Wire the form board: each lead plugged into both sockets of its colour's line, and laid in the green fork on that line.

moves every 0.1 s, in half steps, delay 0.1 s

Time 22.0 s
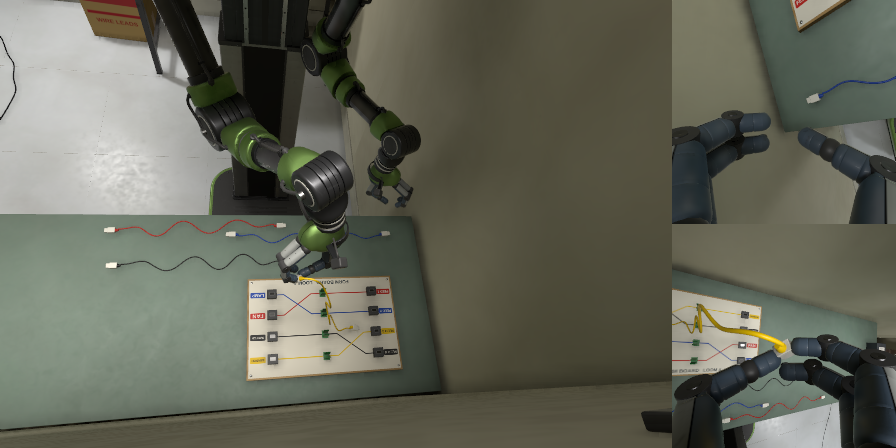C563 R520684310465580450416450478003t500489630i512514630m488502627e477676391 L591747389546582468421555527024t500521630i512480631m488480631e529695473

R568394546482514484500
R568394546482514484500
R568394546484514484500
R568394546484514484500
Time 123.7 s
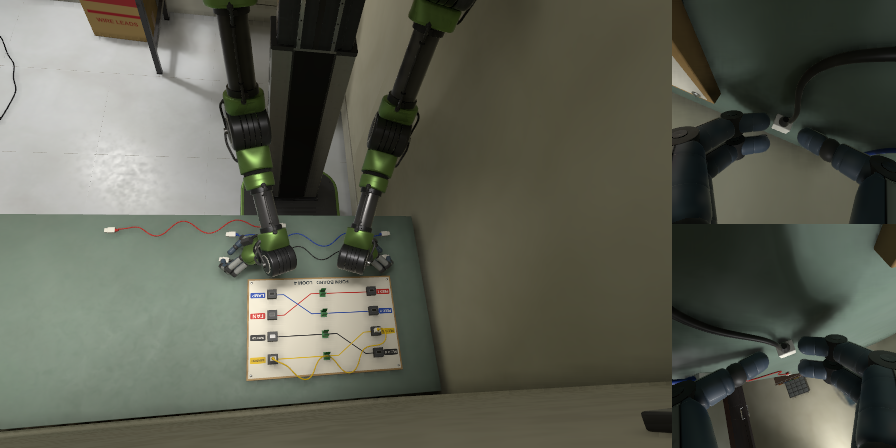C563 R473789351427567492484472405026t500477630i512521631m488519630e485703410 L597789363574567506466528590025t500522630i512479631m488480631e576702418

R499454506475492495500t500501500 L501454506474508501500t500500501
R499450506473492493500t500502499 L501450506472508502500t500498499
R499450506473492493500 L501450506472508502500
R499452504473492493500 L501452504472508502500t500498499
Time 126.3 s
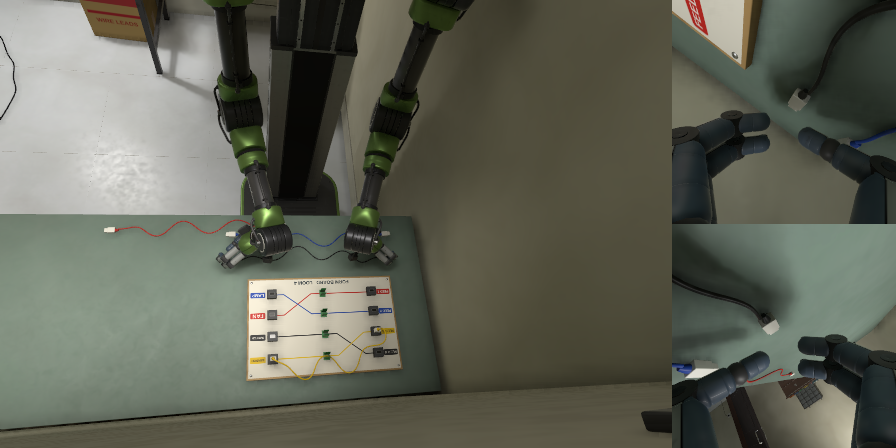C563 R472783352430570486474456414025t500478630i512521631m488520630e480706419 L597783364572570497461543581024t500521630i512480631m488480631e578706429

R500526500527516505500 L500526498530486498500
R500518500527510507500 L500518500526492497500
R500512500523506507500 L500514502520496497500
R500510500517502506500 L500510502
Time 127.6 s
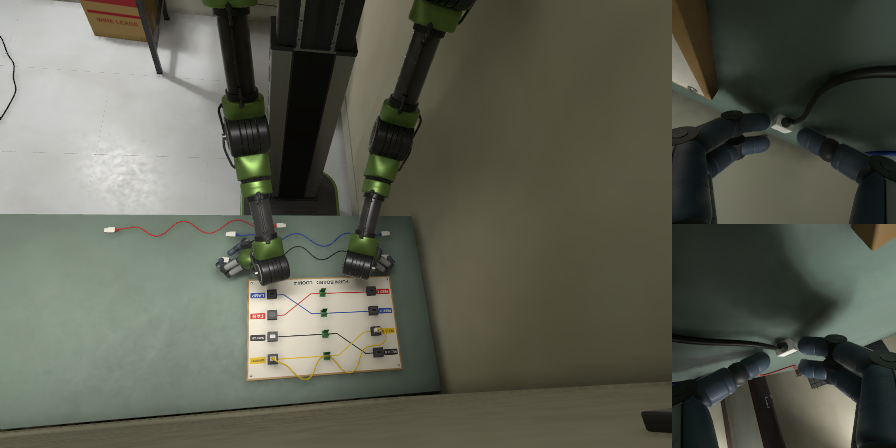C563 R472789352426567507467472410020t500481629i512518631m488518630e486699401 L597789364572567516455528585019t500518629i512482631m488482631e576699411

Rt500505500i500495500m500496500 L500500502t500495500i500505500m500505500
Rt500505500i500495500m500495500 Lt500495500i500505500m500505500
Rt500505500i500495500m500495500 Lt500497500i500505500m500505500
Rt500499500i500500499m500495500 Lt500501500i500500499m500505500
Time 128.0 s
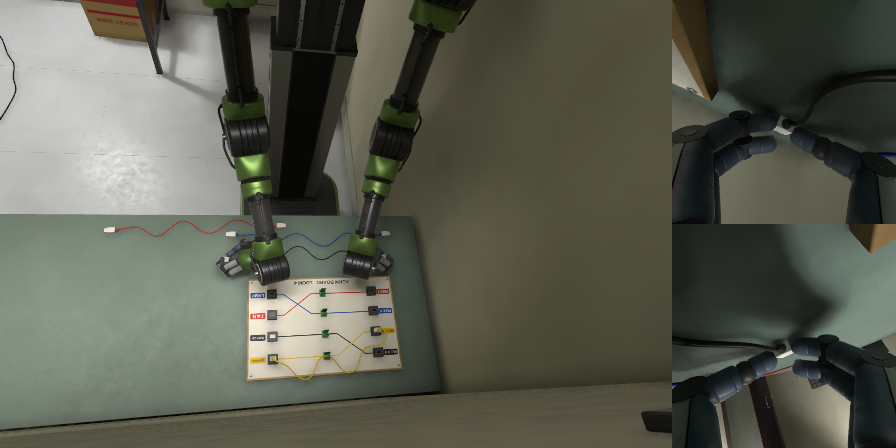C563 R472789352426567507467472410010t500486630i512514631m488513630e486699401 L597789363572567516455528585009t500513630i512486631m488488631e576699411

Ri500500499m500495500 Li500500499m500505500
Rm500495500 Lm500505500
Rm500495500 Lt500497498i500503499m500500499
Rt500502499i500499500m500500499 Lt500495498i500504499m500500499
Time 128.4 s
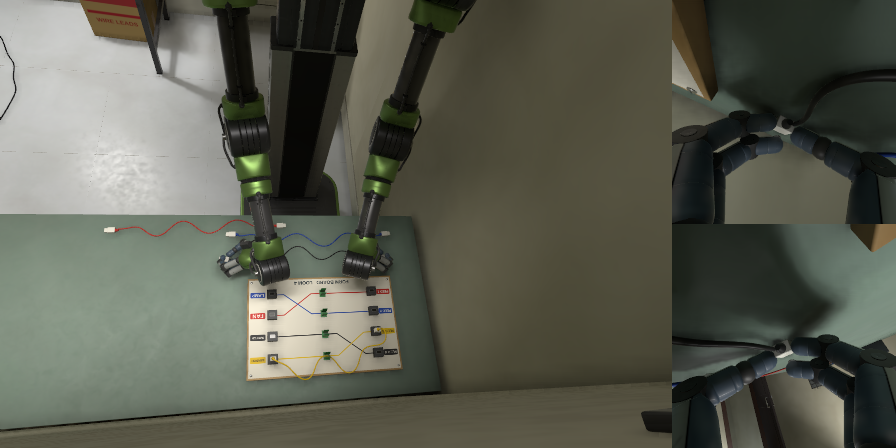C563 R472789352426567507467472410009t500485630i512515631m488507631e486699401 L597789364572567516455528585008t500514630i512485631m488494631e576699411

Rt500505498i500497499m500500499 Lm500500499
hold
Ri500496498 Lt500498499
Rm500499500 L500500502t500499500m500499500
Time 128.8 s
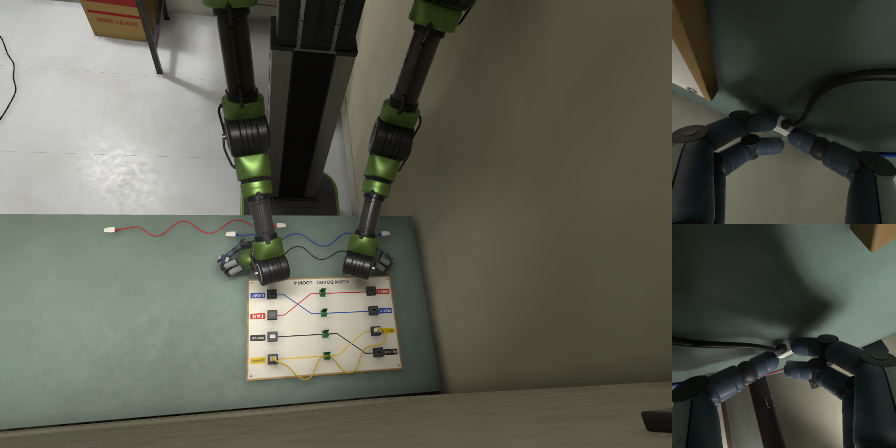C563 R472789352426567507467472410006t500487629i512514631m488506630e486699401 L597789364572567516455528585006t500512629i512485631m488493630e576699411

R500500502
Li500503499
Ri500495498
R500500502 L500502502
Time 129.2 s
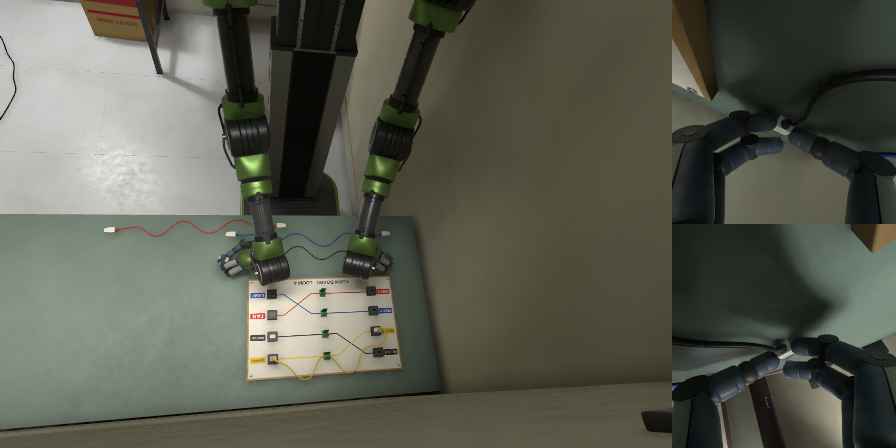C563 R473789352426567507467472410006t500487629i512514631m488506630e486699401 L597789364572567516455528585007t500513630i512485631m488493630e576699411

Lt500498499m500501500
Li500504498
Lt500497498m500501499
hold
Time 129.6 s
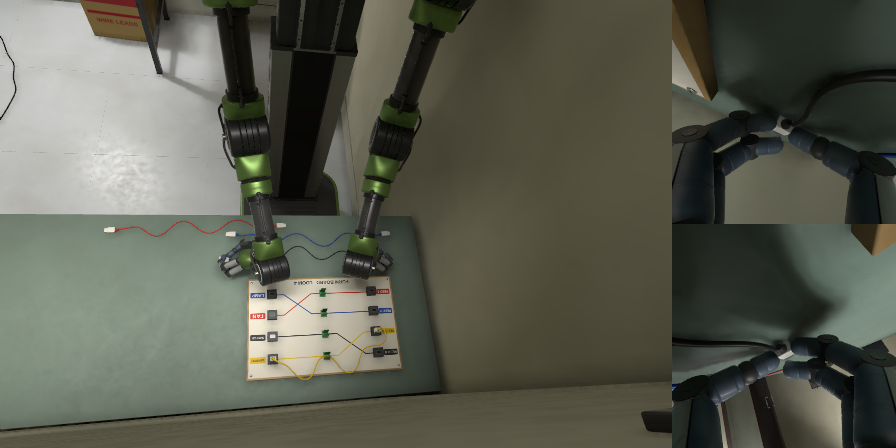C563 R473789352426567507467472410005t500487629i512514631m488506630e486698400 L597789364572567516455528585006t500513630i512485631m488493630e576699411

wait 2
Lt500498499
L500500502
R498494502 L500496502
R500486502496500499500 L498488502496500501500
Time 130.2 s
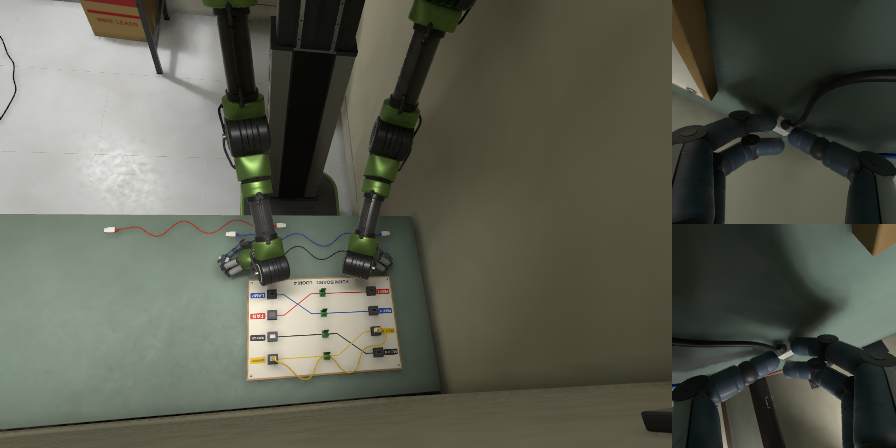C563 R473789352426567507467472410005t500487629i512514631m488506630e486699400 L597790364572567516455528585006t500512629i512485631m488494629e576699411

R502474502485498496500 L496476502488502502500
R504464501477496493500 L496464502478504501500i500505498
R503458506471496492500 L497456504474504501500t500499500i500504499m500499501
R503456508471496492500 L497454506472506502500
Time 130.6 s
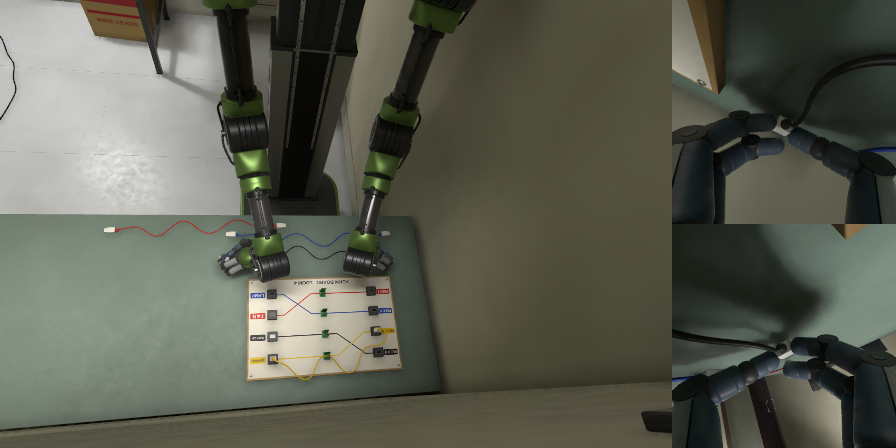C563 R473786351428569501467466412005t500487629i512514631m488506630e483704411 L596786363572569510456534583006t500512629i512485631m488494629e577704421

R503456506469496492500 L495456505472506504500
R502464504475496493500 L494464503476504503500i500504498
R502476502 L496478501484502502500
R500488502492498499500
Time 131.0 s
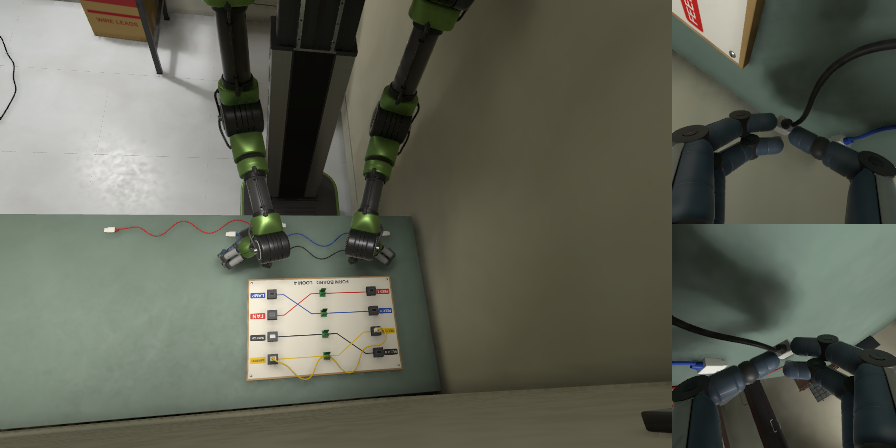C563 R474780352431571489467456417005t500487629i512514631m488506630e480706421 L596780364571571499457544579006t500513630i512486631m488493630e579706431

R500496500
L500498502
hold
hold
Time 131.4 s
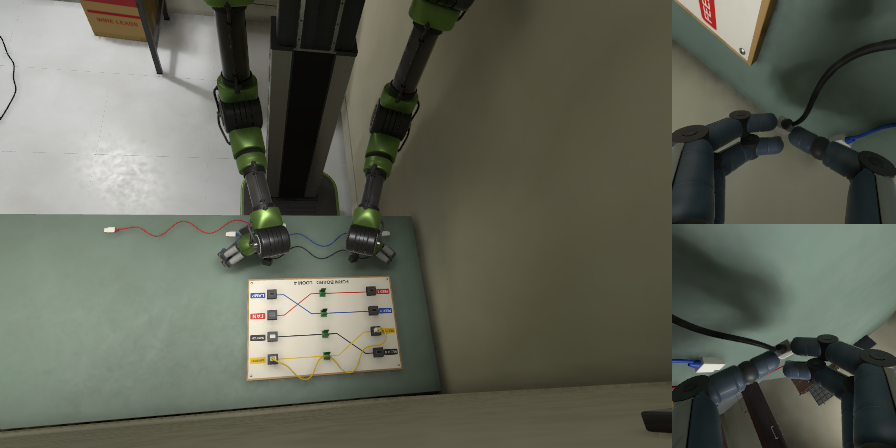C563 R474779352431571486467453418005t500487629i512514631m488506630e479707423 L596779363571571497457546578006t500513630i512486631m488493630e579707433

hold
hold
R499488496494498497500t500506497i500492495m500497498 L507488491492504503500t500496498i500505497m500501499
R498476488485494492500t500512493i500487492m500492495 L515476478485508506500t500494496i500508496m500503498
R496454472476490489500t500515490i500484490m500490493 L531454456477514511500t500492496i500509496m500504498
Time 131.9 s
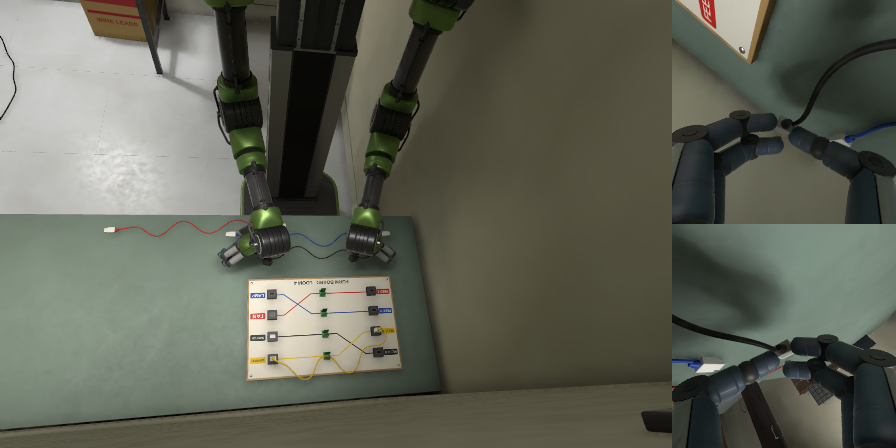C563 R474778351431571486467453418005t500488629i512514631m488505629e479707424 L596779363571571496458546578006t500513630i512486631m488493630e579707433

R495438458474488485500 L545436438475520513500
R495426446474486485500t500513492i500482489m500495497 L554422421475524513500t500494497i500509495
R496424440476486485500m500496498 L557420412479524513500t500494497i500511494m500502499
R502432433478490487500i500481489 L554428400484520514500t500495497
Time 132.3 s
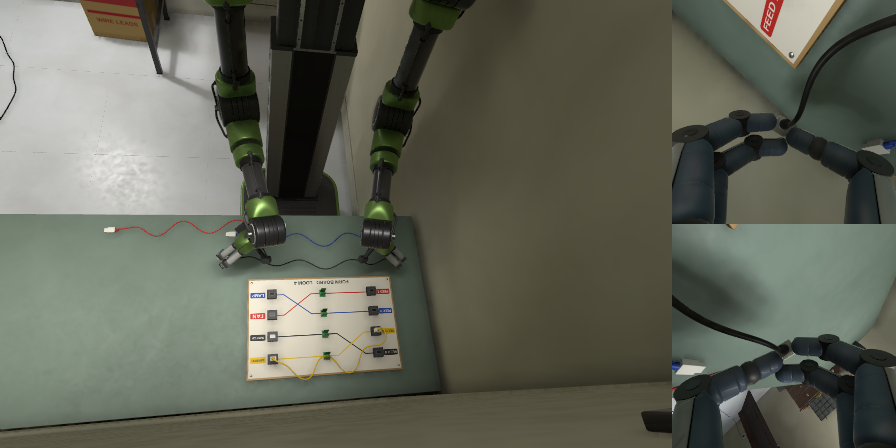C563 R473770346438574473468445423000t500490627i512515631m488499625e477708429 L601770354564574481461553575002t500510628i512485631m488497628e581708436

R505444429482498486500m500496498 L549440391488516516500
R513458424490506485500 L543456382492508519500t500495498
R516470421496514482500 L537470376497504521500
R522480421497518480500 L532480373493502523500
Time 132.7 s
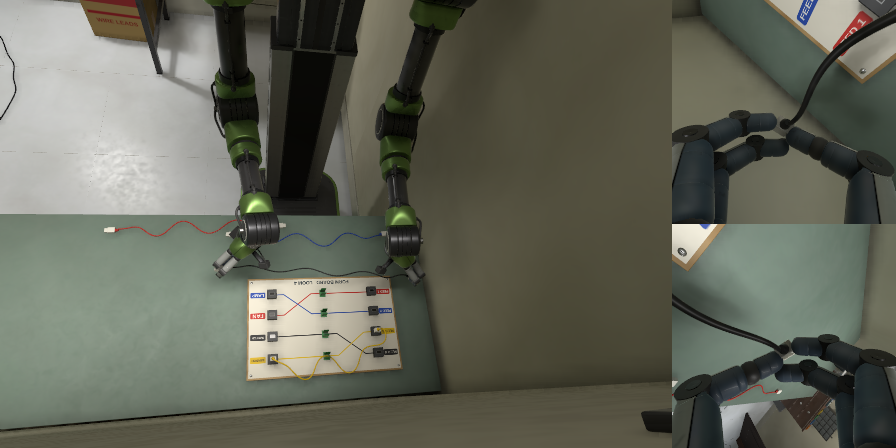C563 R474760333445576464464440428000t500491627i512515631m488498626e478707422 L610760335554578469463555575002t500511629i512485631m488498627e584704422

R524486420497520480500 L530486371487502524500t500494497
R524488420491520477500 L530488371481502523500t500492495i500513493m500502499
R524488422485520476500 L528488373477502523500t500490494i500514492m500503498
R523490429481520476500 L525488382476504521500t500489493i500515491m500504498
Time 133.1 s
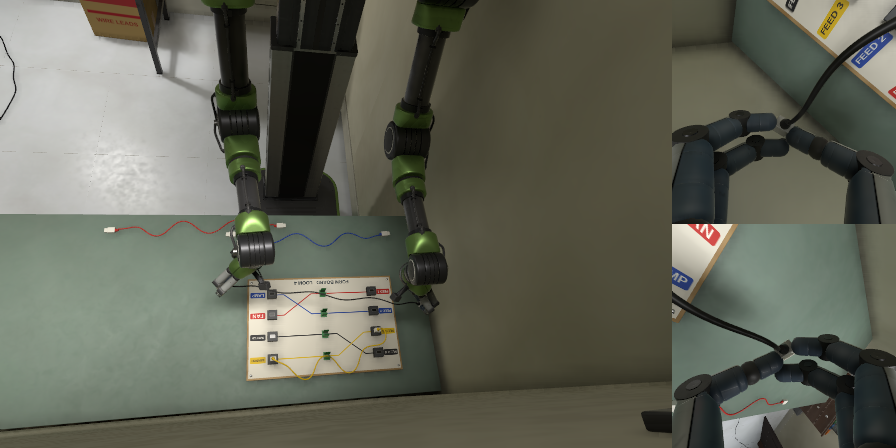C563 R478758319450581468450443434000t500491627i512515631m488498626e479703410 L615758314544582464457555572001t500510628i512485631m488499627e588696405

R520490435481518478500t500512494i500480488 L525490394480504519500t500488492i500517489m500504497
R516492448484516482500 L519492415484504514500t500487491i500518489m500505497
R511494460488512485500 L516492435487502512500m500504497
R507496477 L507494461t500486491i500519488m500504497
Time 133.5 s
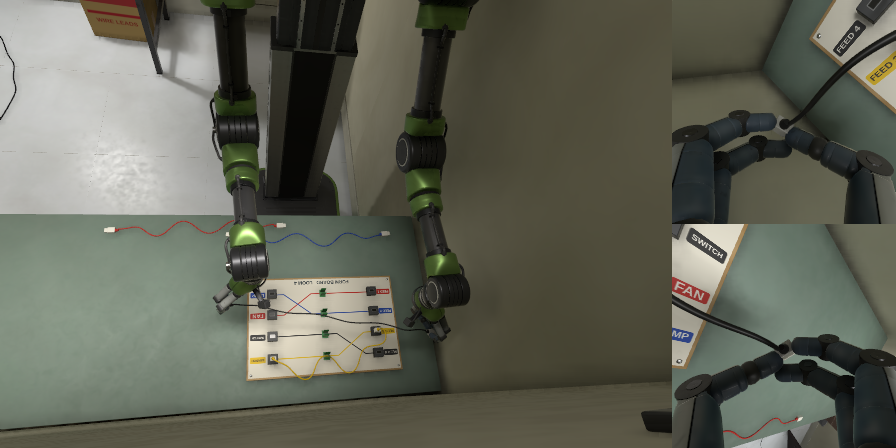C563 R482757309456583465438444445000t500491628i512515631m488498626e480701404 L618757296535582455452557567000t500510628i512485631m488501626e593688394

R503498490
Lt500490494i500517490m500502499
R500498502498500498500 Lt500493497i500514492m500499501
Ri500479486m500495497 Lt500496499i500513493m500498502
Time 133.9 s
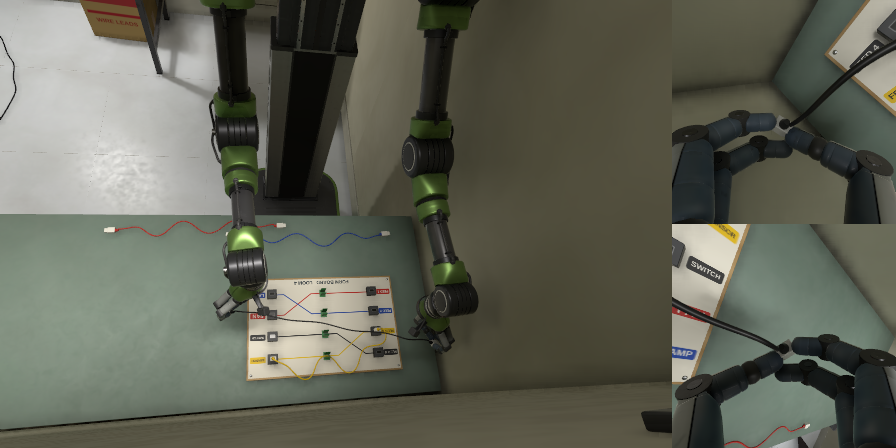C563 R483757307458583464435445448000t500490628i512515631m488498626e480701403 L619757293533582453451558565000t500510628i512485631m488501626e594686392

hold
Lt500495498
L500500502
R498506502e501506494 L500506502e501504496
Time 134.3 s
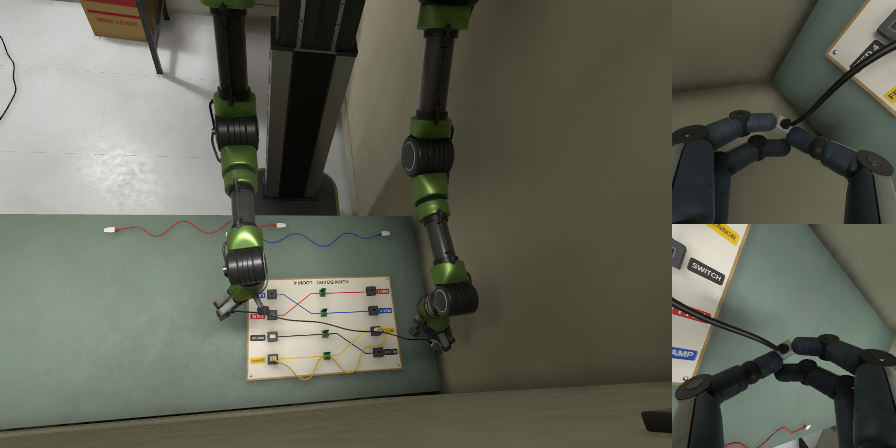C563 R483757307458583463435445448000t500490628i512515631m488498626e479701404 L619757293533582453451558565001t500511629i512485631m488499628e594686392

R498522502e501520494 L500520502e501520496
R498540502e501538494 L501540504e501538496
R498558502e501550494 L500558502e501548494
R498568500e501556494 L500568502e501552494
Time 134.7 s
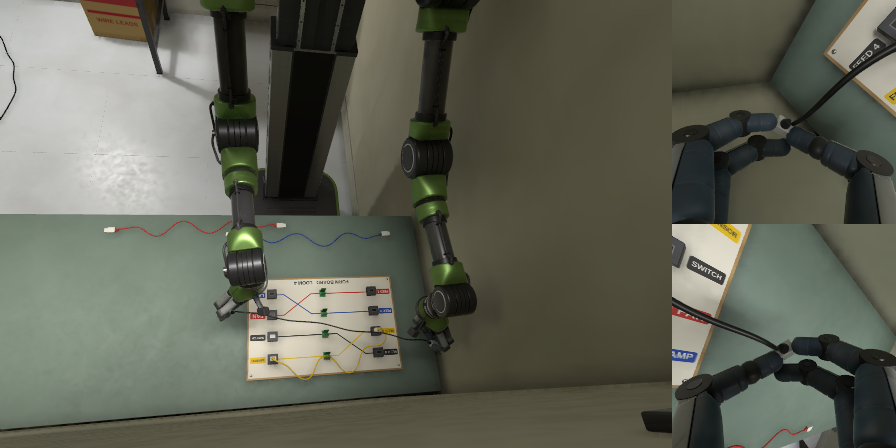C563 R483761307458583464435445448000t500490628i512515631m488498626e479706403 L619761293533582453451558565001t500511629i512486631m488499628e594691392

R500568500e501556494 L498568502e501554494
R500562502e501556494 L498560502e501554496
R500556502e501556496 L498554502e501554496
R499550504e499556496 L498548502e501554496
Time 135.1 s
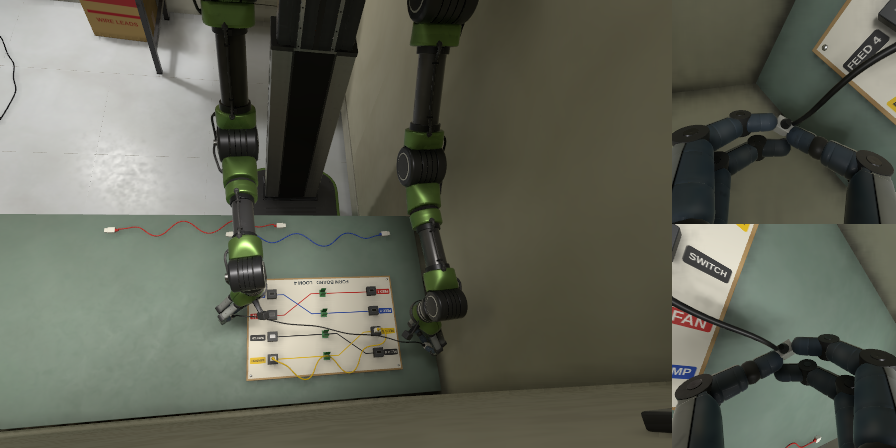C563 R483772307458583464435445448000t500490628i512515631m488498626e479715403 L619772293533582453451558565001t500511629i512486631m488499628e594700391

R498538502e499552496 L500538502e502552498
R498522502
L500508502
Rt500512494i500478485
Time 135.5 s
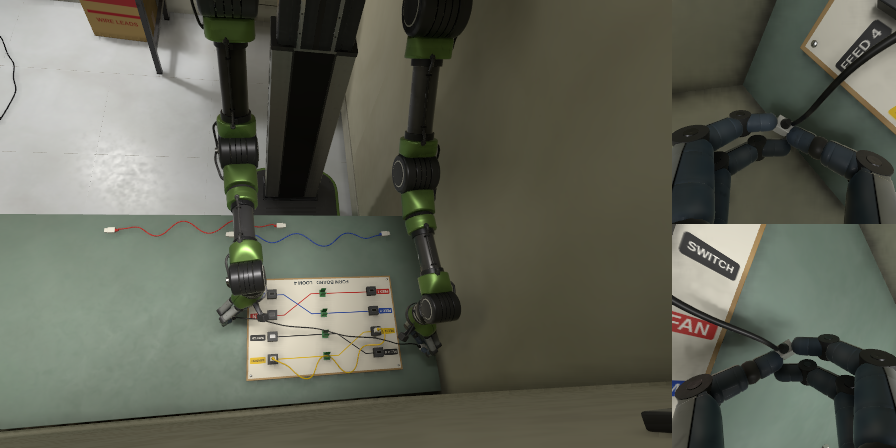C563 R483778307458583463435445448000t500490628i512515631m488498626e479722403 L619778292533582453451558565001t500511629i512486631m488499628e594707392

hold
hold
hold
hold
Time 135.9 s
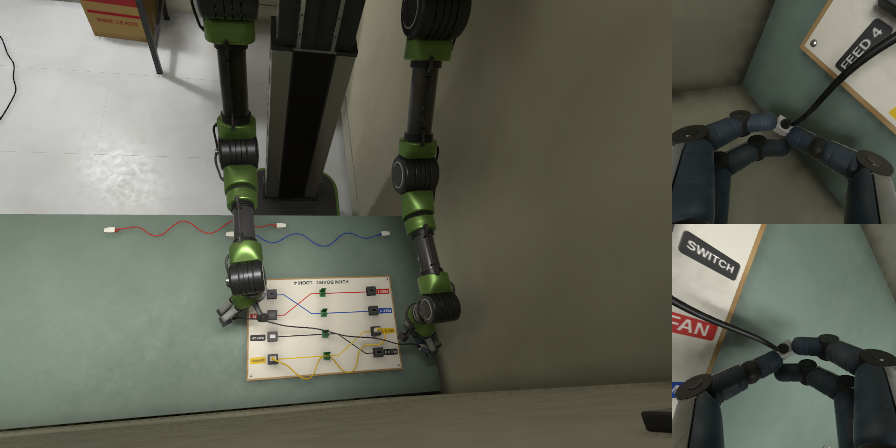C563 R483778307458583464435445448000t500490629i512515631m488498627e479722404 L619778293533582453451558565001t500511629i512486631m488499628e594707392

hold
R496506502 L504510501498500502500
R494516503 L508524501
R492526503 L510534501
R494534503 L506538499
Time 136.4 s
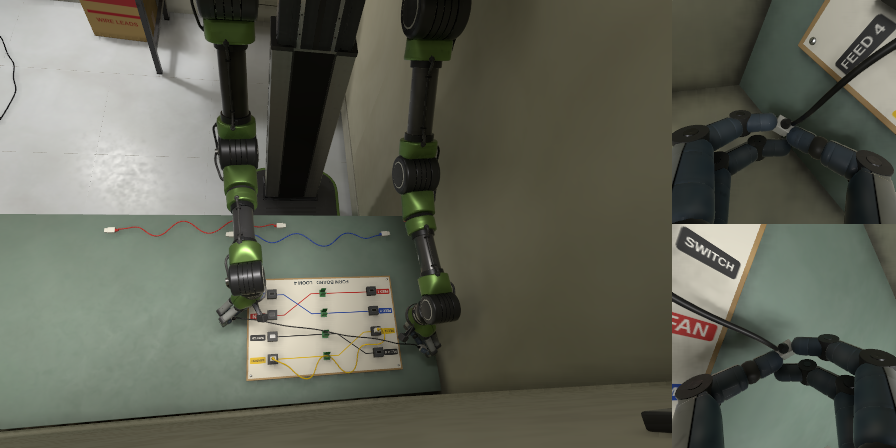C563 R482780307458583464435445448000t500490629i512515631m488498627e479722404 L620781292532582452451558565001t500511629i512486631m488499628e594707391

R496536502 L502538500
R498536502 L500536502t500493496i500514491m500501499
R498526502500500500500 L501526504t500491495i500515490m500502498
R500514500t500512494i500478484 L501512504t500489494i500516489m500503497
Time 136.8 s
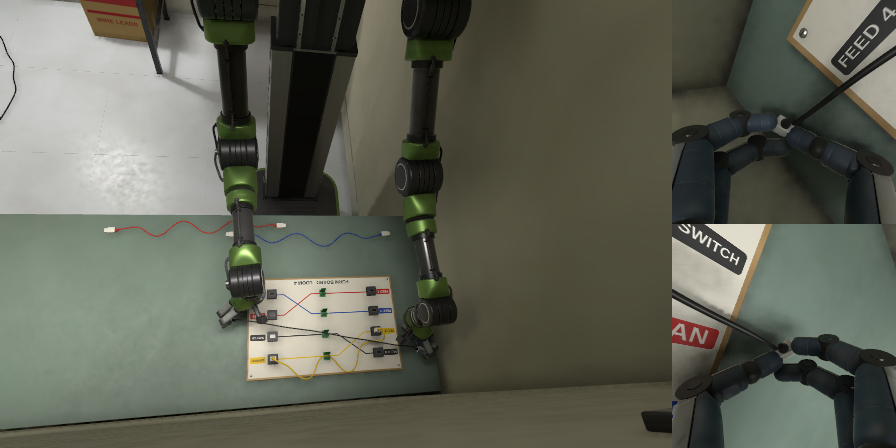C563 R482786307458583464435445448000t500490629i512515631m488498627e479722403 L620787292532582452451558565001t500511629i512486631m488500627e595704389

R505502495500502498500 L498502502498496502500t500488493i500517488m500504497
R514496486497504494500 L498498502497494504500t500486492i500519487m500504497
R529488476495506493500 L496496501495490507500t500486491m500505497
R540484467493508491500 L498494498493488509500t500488493m500503498
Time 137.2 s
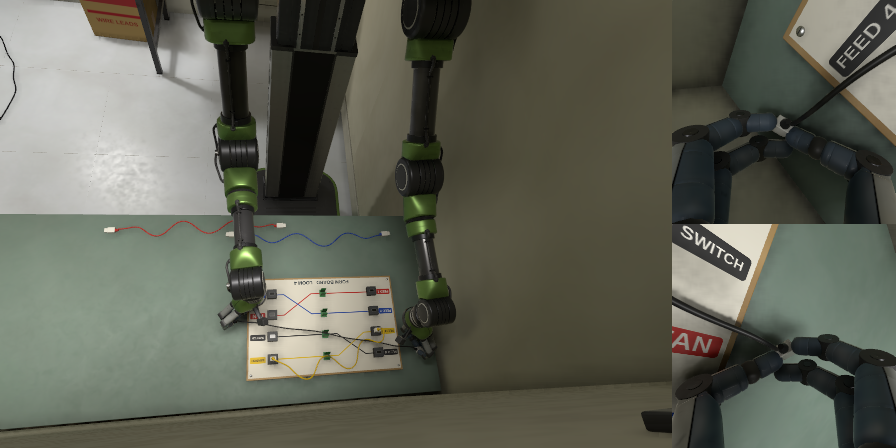C563 R483786306459584464434445449000t500490629i512515631m488498627e480721402 L620788292532582452449558563000t500510629i512485631m488501626e595704388

R548478462491510489500 L495494495491486511500t500492496i500516490m500501500
R551476459490510487500 L497492494490484513500t500496499i500513492m500497502
R551484459490510487500 L495492495490484513500
R551492459490510487500 L496492497490484513500
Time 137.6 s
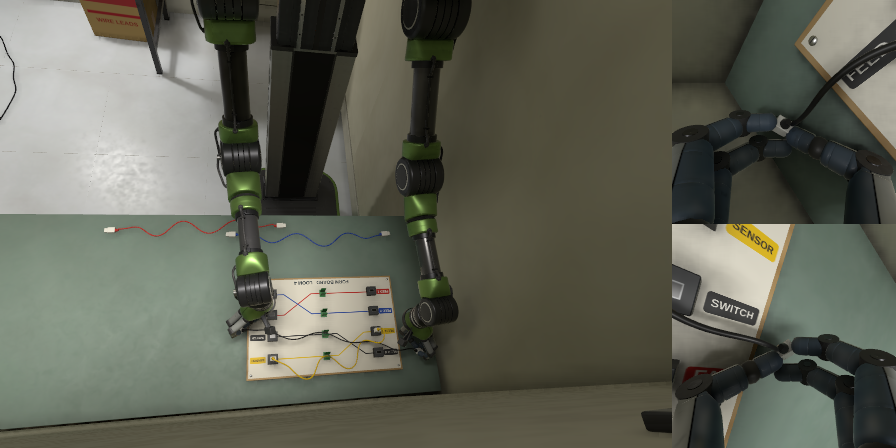C563 R492783298462584462427447456000t500490629i512515631m488498627e482718397 L619787291531581451439557555002t500511630i512485631m488499627e596705390

R549496459491510489500 L496494497490486513500m500499500
R550494461490510487500 L495494495490484513500
R544490468490512487500 L491494493486480516500
R535488477490512485500 L483492492482476518500
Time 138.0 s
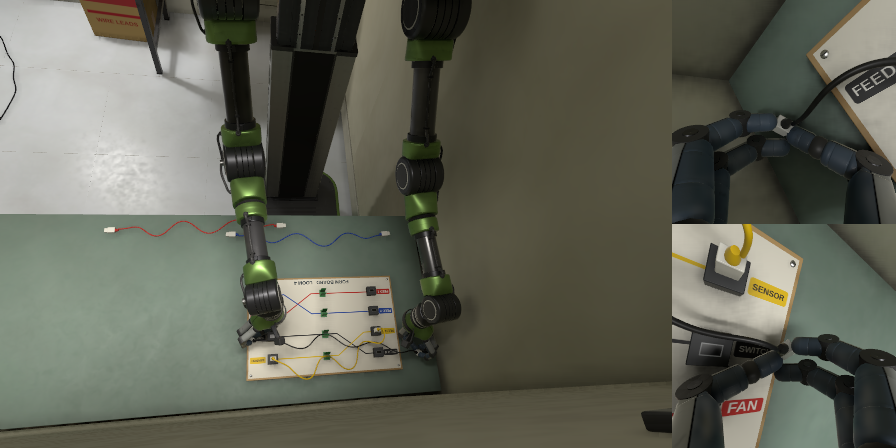C563 R499783293464584460423449462000t500490629i512515631m488498627e484715393 L619786290530581449432555548002t500511630i512486631m488499627e596706391

R525490487490512485500t500511495i500478483 L475490491479472523500
R517490492490512485500 L468486490477468525500
R514490496488512485500 L464484488475466527500
R512490498488512485500 L464484488475466527500
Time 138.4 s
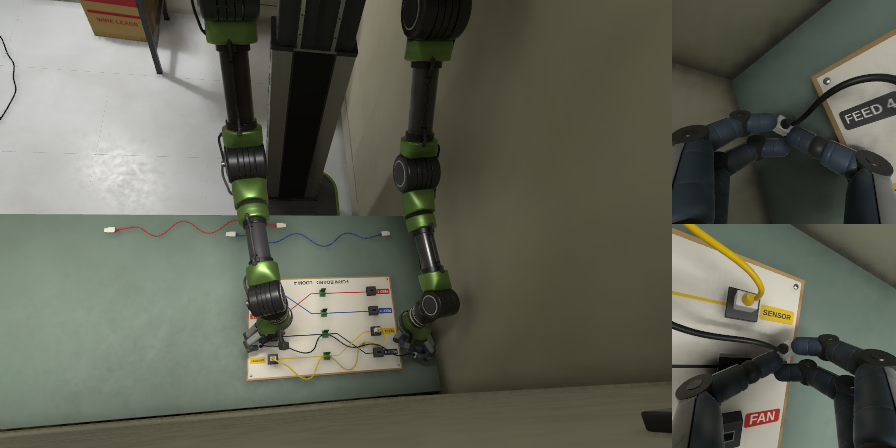C563 R503781290468585458416454470000t500490629i512515631m488498627e485715391 L615785288528579445419550530002t500511630i512486631m488499627e596709395

R510492501488512485500 L464486488477466529500
R510490501490512485500 L465486490478466531500
R510492501490514485500 L465486490480466533500
R510492503488514485500 L463486495480466533500
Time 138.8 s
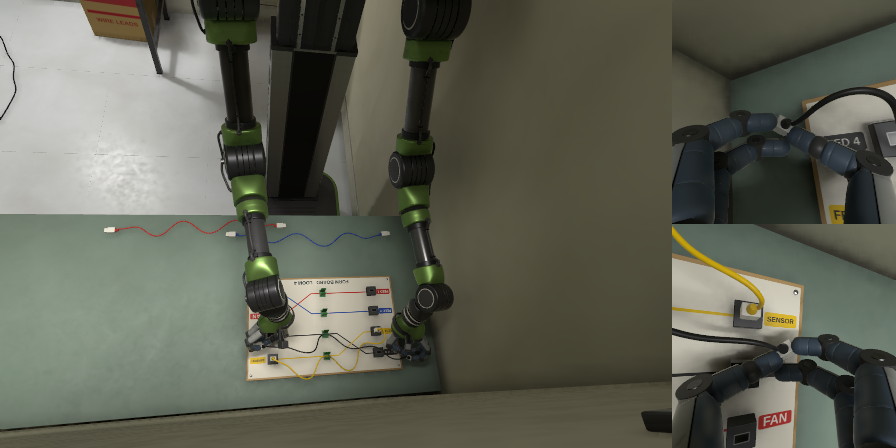C563 R505780289472585455411460480000t500490629i512515631m488498627e484717395 L609783285527576441407537505002t500511630i512486631m488499627e593714400

R511492507486516484500 L461486497480468531500
R513492508481520480500 L458486501479468527500
R514492514479524476500 L456488506481470525500t500491494i500510496m500501500
R514494518474528471500 L455486508481470523500
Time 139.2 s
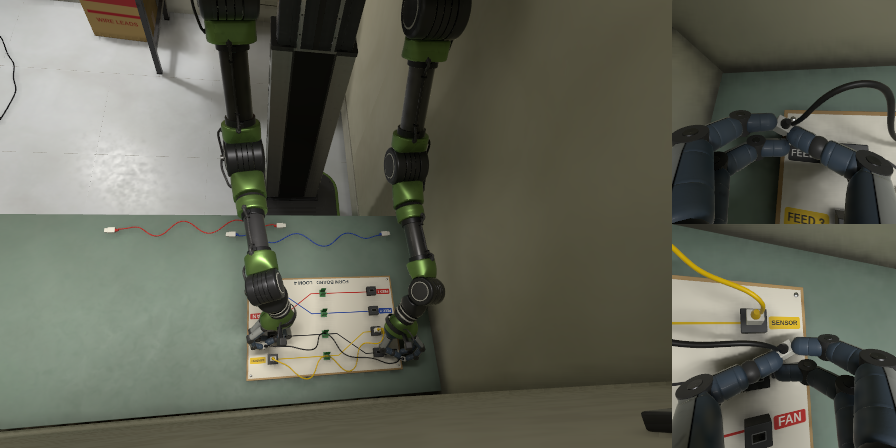C563 R508779290476583450406468493000t500490629i512515631m488498627e483720400 L603781285526574438403521485002t500511630i512485632m488499627e591718406

R515494522474530469500 L453488510481472523500
R515494524474528469500 L453488514482474520500
R510496517481520478500 L465492512488482516500
R505498511
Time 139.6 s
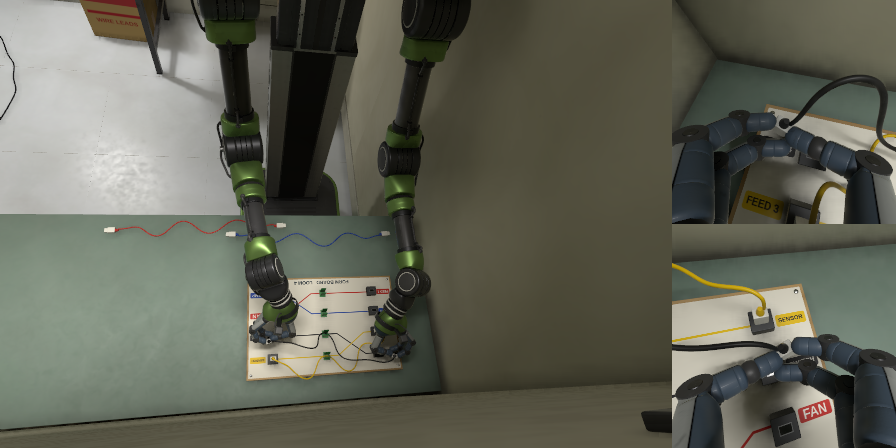C563 R510778293480580443402482509000t500490629i512515631m488498627e482724408 L596779286527571435405509471001t500510629i512485632m488499627e588720411

R501498504i500478482
L498498502498498500500
hold
L500498502
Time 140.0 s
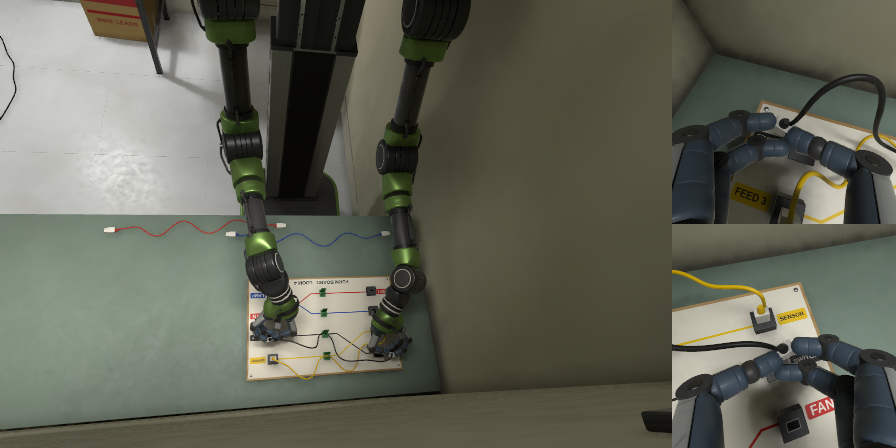C563 R510778293481579442402486513000t500490629i512515631m488498627e481725412 L595779286527571434405506468001t500510629i512485632m488499627e587722413

hold
hold
hold
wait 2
R503496510493510489500 L485496506495492507500
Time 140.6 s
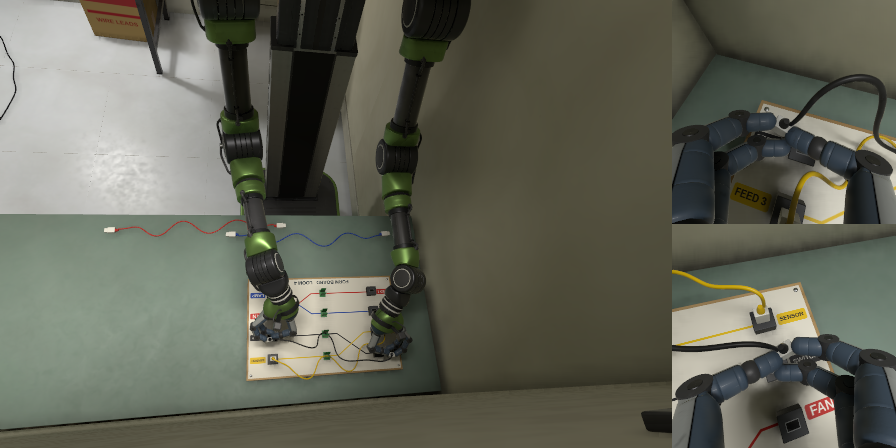C563 R510778293481579441402486512000t500490629i512515631m488498627e481725412 L595779286527570434406506468001t500510629i512485632m488499627e587722413

R508494515487518477500 L471492510490484515500
R511496521482524472500 L462492515486480520500
R511494521482524472500 L464490515486480520500
R510496517485518478500 L469492512488484518500
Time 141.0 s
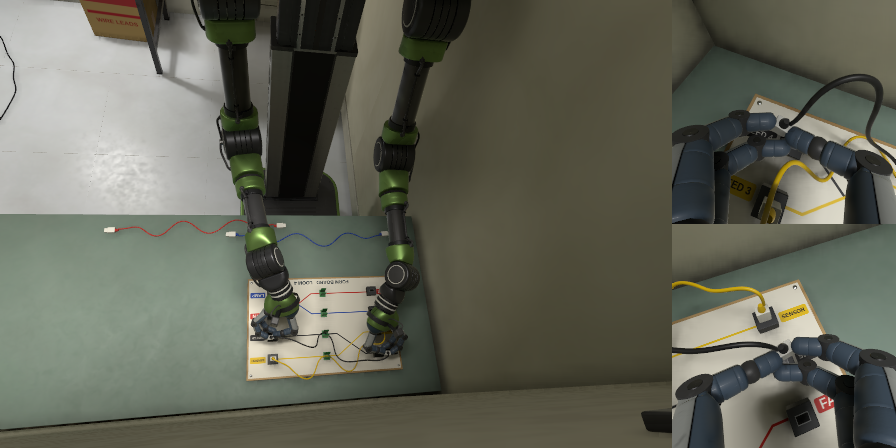C563 R511777295484577438402497522000t500490629i512515631m488498627e480726416 L591778288527569433408498461001t500510629i512485632m488499627e586723416

R510496513488514481500 L477494509492488513500
L484496504495492509500
hold
hold
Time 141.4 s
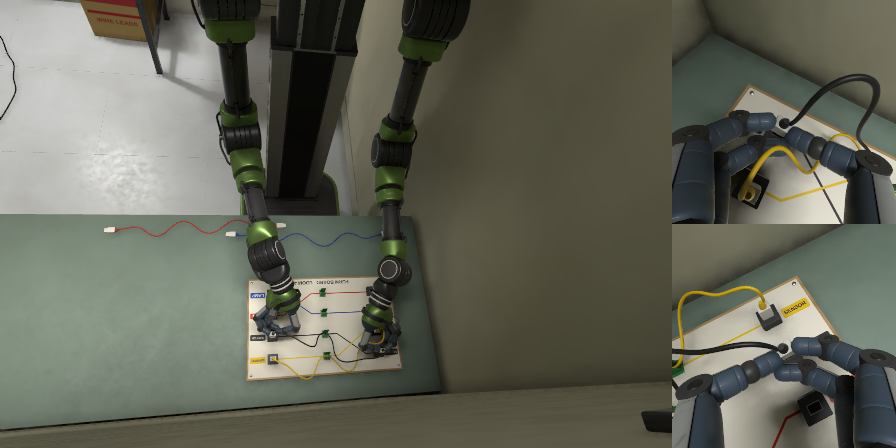C563 R513777297486574435405508529000t500490629i512515631m488498627e479727421 L587777289527568432412489454001t500510629i512485632m488499627e584724419

hold
Rt500511496i500477481
hold
L500498502
hold
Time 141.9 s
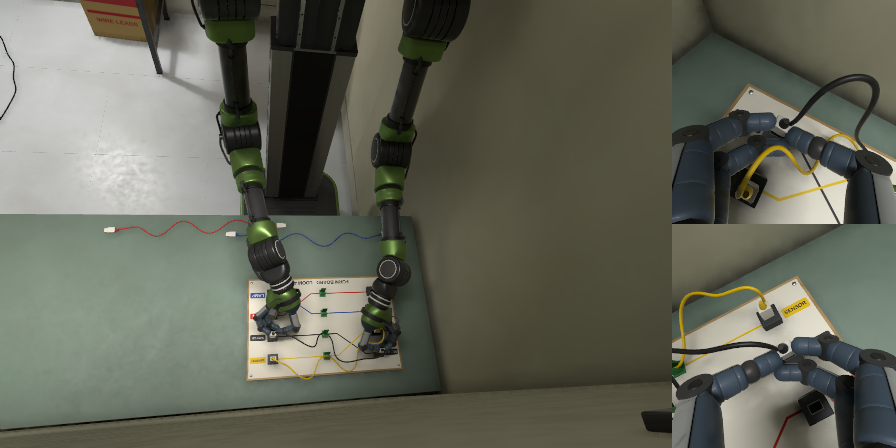C563 R513777297486574435405508529000t500490630i512515631m488498627e479728421 L587777289527568432412489454001t500510629i512485632m488499627e584724420

R500504502499500504500 L500504502500500498500
R502510502499500506500 L498510500501502496500
R502514502499500506500 L498512500
R500514502 L498512500501500496500
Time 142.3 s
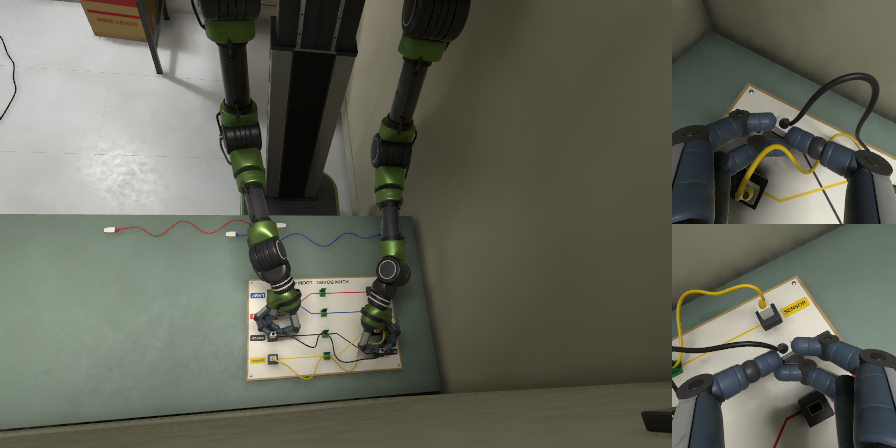C563 R513778297484574434405506529000t500490630i512515631m488498627e479727421 L587779288527568432411491455001t500510629i512485632m488499627e584724419

R500512502 L500512502
R500508502 L498508502
R502506502499500496500 L498506502499500504500
R502504502501500492500 L496502502499500508500
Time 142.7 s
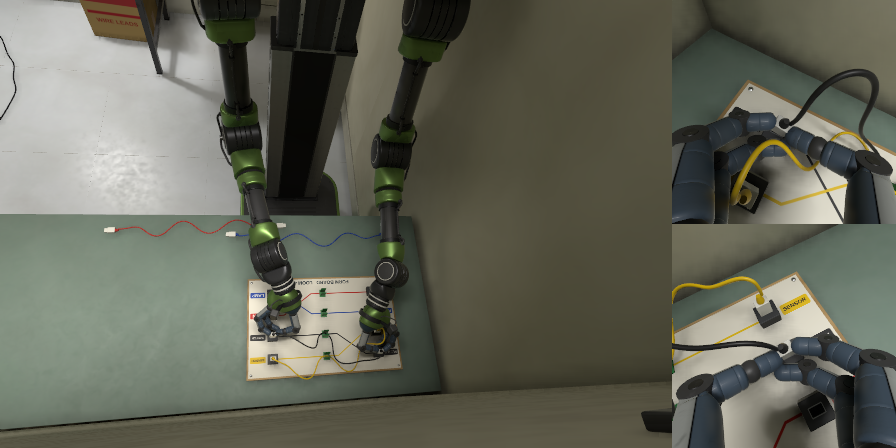C563 R513780297484574434405506529000t500490630i512515631m488498627e479727420 L587780288528568432411491454001t500510629i512485632m488499627e584724418

R502502502502500488500 L498502502498500512500
R500502502502500484500 L498504502498500516500t500492495i500512495
R498504500502500482500 L500506502498500518500t500490494i500513494m500502499
R496506501502500482500 L502508502498500518500t500489493i500515493m500503498
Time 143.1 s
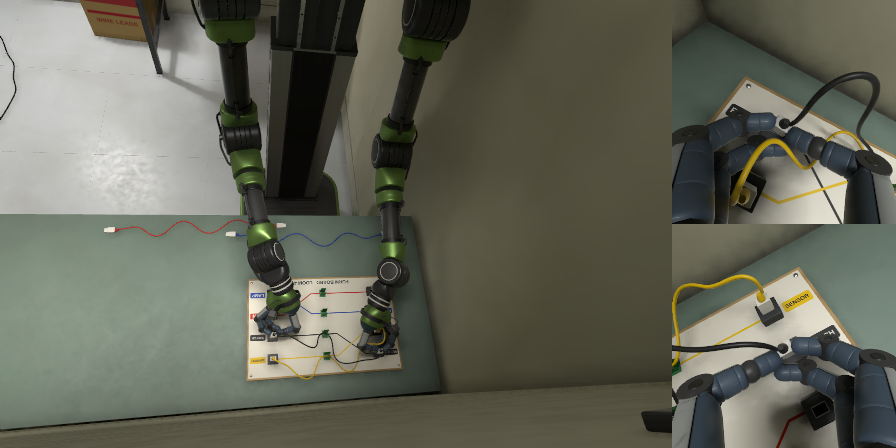C563 R514781297489575435405512529000t500490630i512515631m488498627e479727420 L587781288524569432412485455001t500509628i512485632m488499627e584724419

R496506501 L502508502500500514500t500487491i500516491m500504497
Lt500486490i500518491m500505497
Lt500485489i500519490m500506497
Lm500505497
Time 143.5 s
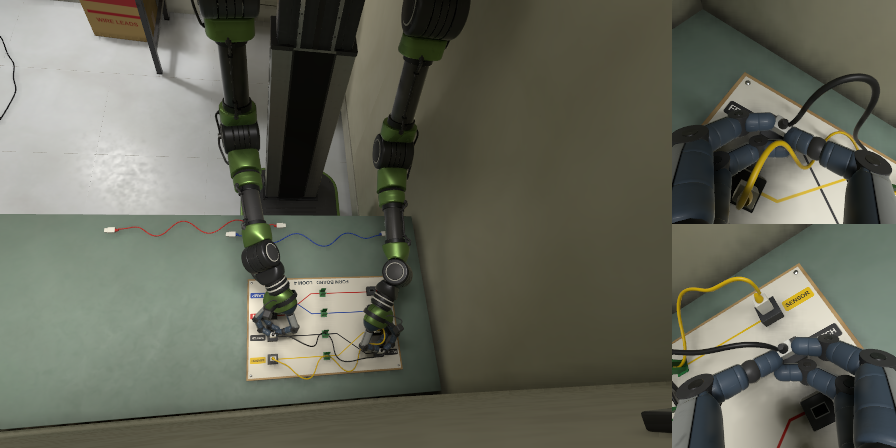C563 R513781297494576435406518529000t500490630i512515631m488498627e478727420 L587781288519570431414479455000t500509628i512484632m488501626e585724418

hold
hold
R500510502 L498510500
R500512500 L498512500
R502516500502500500500 L496516499502502500500
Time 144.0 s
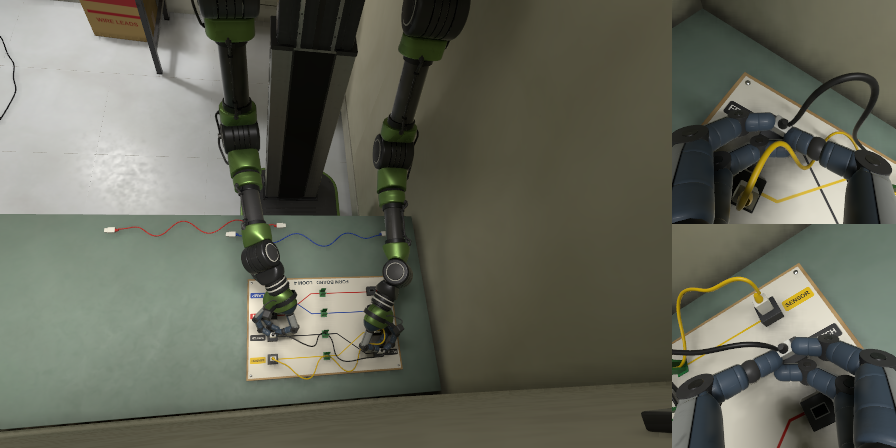C563 R513781297494576435406518530000t500490630i512515631m488498627e478727420 L587781288519570431414479455000t500509628i512484632m488501626e585723418

R502518500506500499500 L496520499506502501500
R504520498510500501500 L496522497510502501500
R504520498516500502500 L496520497516500502500
R506520499520500501500i500478482 L494520499521500503500
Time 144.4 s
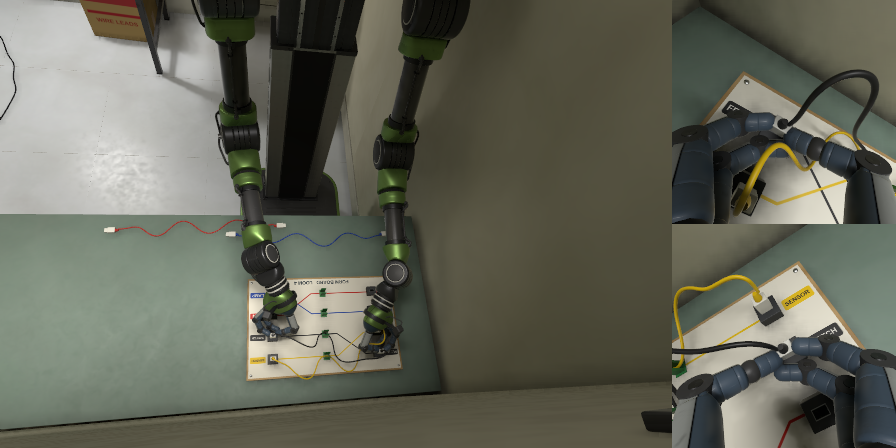C563 R513782296494577436406518530000t500490630i512515630m488498627e479727419 L587782288519571432413479455000t500508627i512484632m488501626e586723416

R506520501524500501500 L492520501525500503500
R504520503527500503500 L495520505527500505500
R501514504527500503500 L497518506527500503500
R499512504520500501500 L499514504521500503500
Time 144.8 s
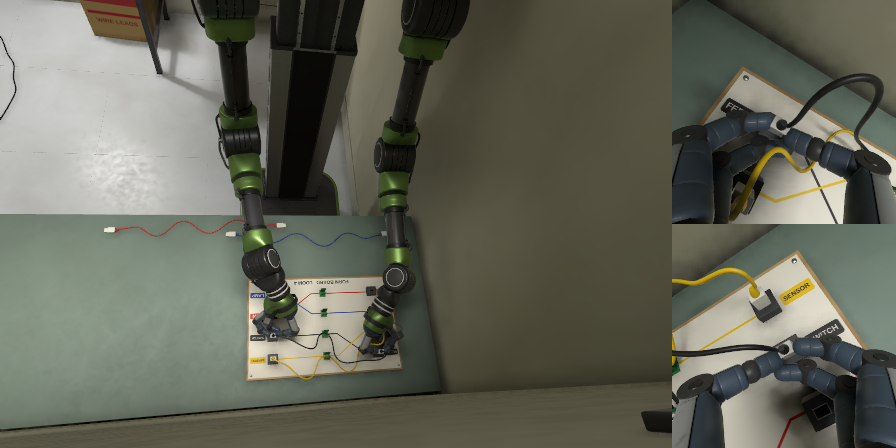C563 R514783296493583445406513532000t500491629i512516630m488498627e480726415 L587783288518578440414484452000t500507626i512483633m488501626e586721413

R498514502 L500510502
R500512500 L500510502
R502512500 L498510500
R504512501 L496510501
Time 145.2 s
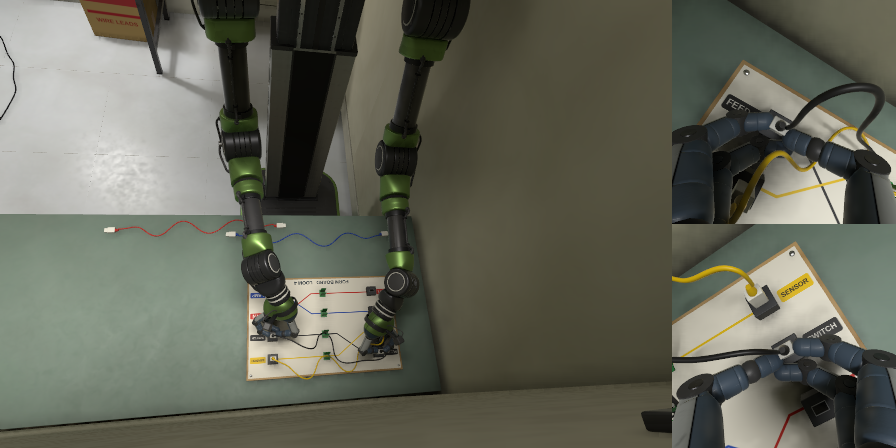C563 R513783296493587451406510533000t500490629i512516629m488498627e480725412 L587784288517583447414487451000t500507626i512483633m488502626e586720410

R504512503 L494510503
L497510504
R501512506 L499510506
Rt500510496i500477484
